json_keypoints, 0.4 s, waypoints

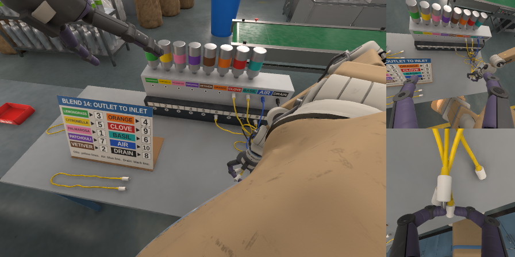R 104 -342 67, 1 34 -94, -100 4 0, 9, tips 0 -14 129, 0 12 129. L 365 -166 555, 11 -57 -82, -83 -51 25, 126, tips 0 75 146, 0 -74 147. Base. Head -45 52. Camera 67 -57 704, 43 -43 -79, -71 -71 0
{"right": {"points": [102.8, -382.4, 180.5, 118.6, -342.7, 67.4, 89.6, -341.5, 67.5], "thumb": [0.0, -13.9, 128.6], "index": [0.0, 11.8, 129.3]}, "left": {"points": [352.7, -97.7, 652.4, 305.1, -203.1, 572.6, 425.6, -128.9, 536.4], "thumb": [0.0, 74.5, 146.0], "index": [0.0, -74.1, 146.5]}, "base": [0.0, 0.0, 0.000], "head": [-0.785, 0.909]}

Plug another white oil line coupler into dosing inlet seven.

{"right": {"points": [139.8, -365.6, 192.3, 169.8, -336.0, 79.5, 153.0, -325.3, 79.6], "thumb": [0.0, -4.9, 123.7], "index": [0.0, -3.1, 120.4]}, "left": {"points": [352.6, -97.4, 652.3, 305.1, -202.9, 572.6, 425.7, -128.7, 536.5]}, "base": [0.1, -0.2, 0.000]}
